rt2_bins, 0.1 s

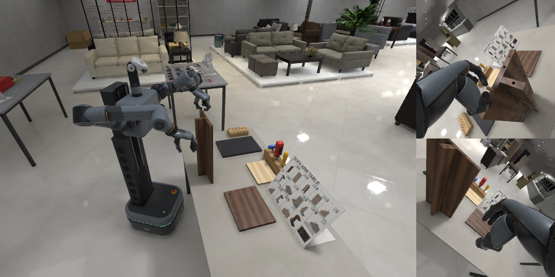R 497 -343 1157, 2 0 -100, 82 58 2, 45, tips 17 16 124, 26 78 124, 6 78 124, -15 78 121. L 498 -7 1211, 3 0 -100, -100 5 -3, 5, tips 17 -31 107, 25 -60 109, 6 -45 66, -13 -42 59. Base. Camera 831 -1157 1799, -21 80 -56, 97 25 -1

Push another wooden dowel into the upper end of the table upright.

0 128 128 128 128 128 128 135 128 128 128 128 128 128 128 128 128 128 128 128 125 129 127 127 125 128 235 128 128 128 128 128 128 128 128 129 128 128 129 128 128 128
